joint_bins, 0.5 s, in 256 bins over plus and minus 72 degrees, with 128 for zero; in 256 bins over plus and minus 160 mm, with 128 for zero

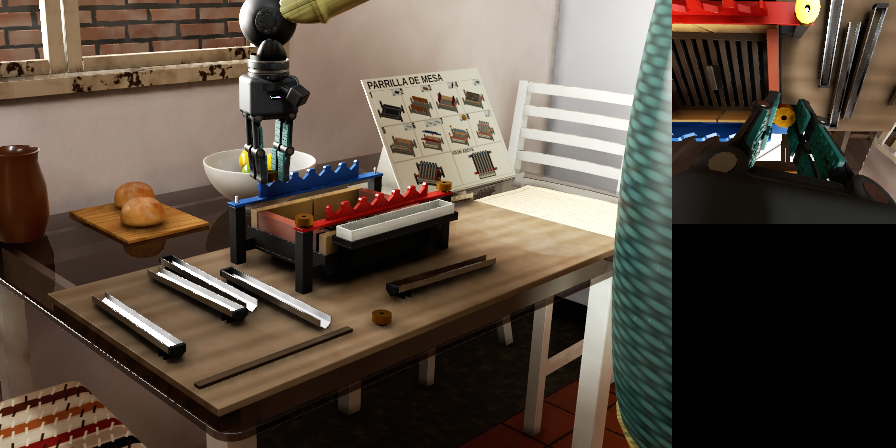R joints 118 28 48 88 -62 -65 -112, 838 -149 205, 0 0 -100, 39 92 0, 23. Torso joints 626. Base. Camera -75 756 515, 62 -73 -30, -76 -65 2

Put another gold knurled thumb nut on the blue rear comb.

115 124 139 111 123 121 58 0 128 128 128 128
